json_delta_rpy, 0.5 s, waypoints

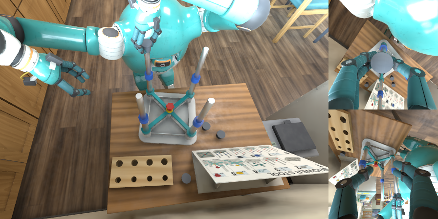R 300 -361 366, 0 48 -88, -100 -1 -1, 44, tips 0 -31 145, 12 30 147, -12 30 146. L 227 -115 393, -13 -7 -99, -35 94 -2, 24, tips 0 20 145, 12 -21 147, -12 -21 146. Base. Camera 669 -243 787, -40 20 -89, 38 92 4

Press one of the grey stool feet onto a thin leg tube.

{"right": {"position": {"x": -0.1, "y": 0.1, "z": 0.1}, "thumb": {"thumb_x": 0.0, "thumb_y": 0.4, "thumb_z": 0.2}, "index": {"index_x": 0.0, "index_y": -0.1, "index_z": 0.4}, "middle": {"middle_x": 0.0, "middle_y": 0.3, "middle_z": 0.1}}, "left": {"position": {"x": -0.3, "y": 0.1, "z": 2.2}, "rotation": {"roll": 0.0, "pitch": 0.1, "yaw": 0.0}, "grip": 0.35, "thumb": {"thumb_x": 0.0, "thumb_y": 14.8, "thumb_z": 0.2}, "index": {"index_x": 0.0, "index_y": -14.3, "index_z": 0.1}, "middle": {"middle_x": 0.0, "middle_y": -14.3, "middle_z": 0.1}}}
